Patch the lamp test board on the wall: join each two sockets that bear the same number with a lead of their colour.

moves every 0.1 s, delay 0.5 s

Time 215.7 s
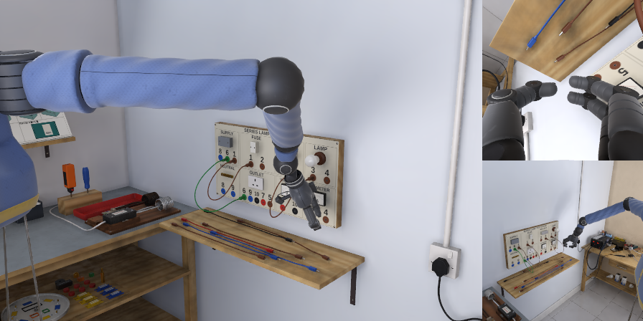C514 R559652643543584533496465594017t500480658i515519660m485519660e513527517

R509550514495519497500
R512548517495519497500
R513540515496519497500
R511531513496518497500
R508522510496518498500e478527565
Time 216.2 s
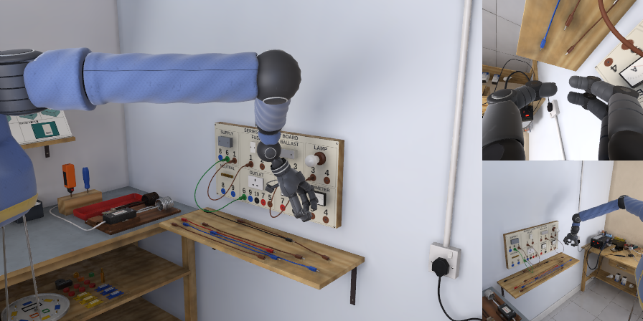C514 R554646639554584508530472591017t500480658i515519660m485519660e514524530

R505514508497517498500
R502506505498511498500
hold
hold
hold
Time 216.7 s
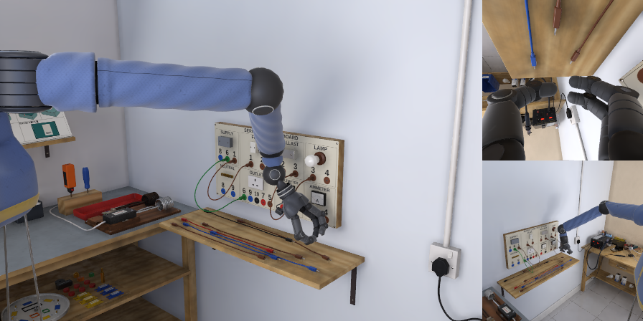C514 R562670647555582482559477577017t500480658i515519660m485519660e507535569

hold
hold
R505511506501500499500
R512523512502500498500
R514527514503500498500
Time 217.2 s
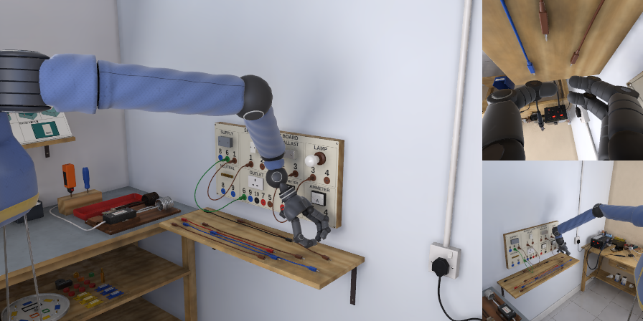C514 R563673648553580473569478569017t500480658i515519660m485519660e501541583

R514526513503500499500
R509520509502500499500
R503514504
R500508500
R499504500e493508509
